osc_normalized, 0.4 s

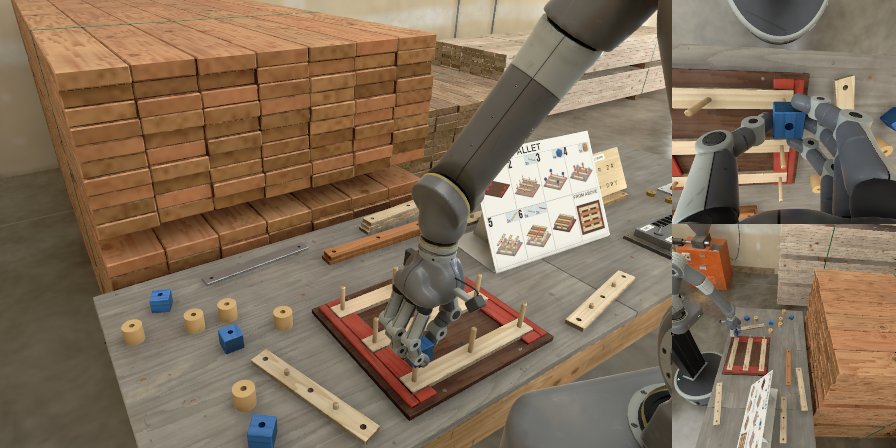R 431 141 113, -2 7 -100, -32 95 8, 34, tips 0 -24 175, 30 18 177, 0 33 179, -30 15 175. Base. Camera -167 426 701, 85 -19 -48, -22 -98 0

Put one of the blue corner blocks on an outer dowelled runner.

[-0.001, 0.002, -0.031, 0.000, 0.000, 0.000, 0.75, 0.000, 0.000, 0.000, 0.000, 0.007, 0.005, 0.000, 0.000, 0.000, 0.000, 0.000, 0.000, 0.000, 0.000, 0.000]
